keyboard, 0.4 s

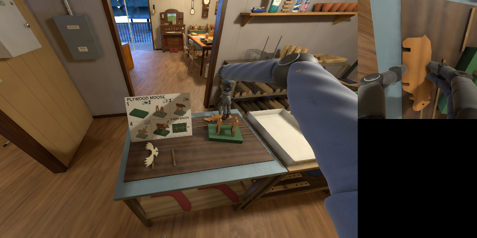R 351 656 806, 2 99 -13, 15 -13 -98, 51, tips 0 -37 177, 15 36 178, -15 37 178. Base. Head 9 41. Camera 699, 0 66 75, 100 0 0

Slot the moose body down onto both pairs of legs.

> r10 x16 thumb 0 25 -9 index 0 -19 -6 middle 0 -18 -6
